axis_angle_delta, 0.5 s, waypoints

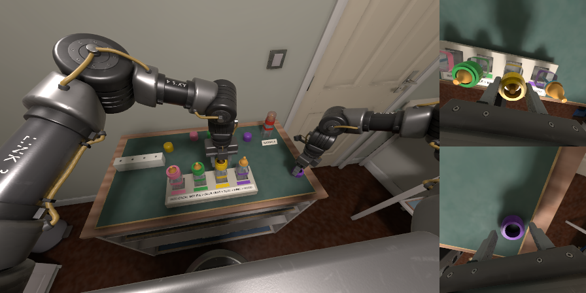R 458 -444 48, 0 0 -100, 49 -87 0, 67. L 464 -64 165, 0 0 -100, -1 -100 0, 50. Base. Camera 128 -11 642, 66 -9 -75, -14 -99 0

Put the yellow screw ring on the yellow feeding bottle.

right position: 0.0 0.0 -2.2
left position: 0.1 0.0 -1.8; rotation: -0.39 -0.92 0.00 0.1; gripper: 4.5
base: 0.0 0.0 0.0
